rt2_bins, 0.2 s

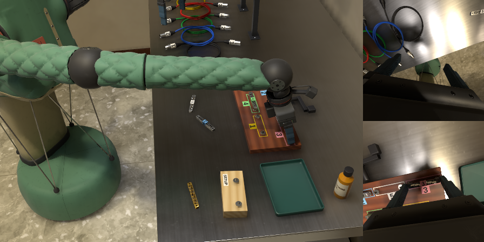R 1112 25 40, 21 15 -97, 59 -81 0, 83. L 599 229 196, 0 0 -100, 0 -100 0, 110. Camera 1335 -841 882, -42 60 -68, 85 52 -6

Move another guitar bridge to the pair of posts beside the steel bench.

0 129 128 127 128 128 128 84 128 128 128 128 128 128 0
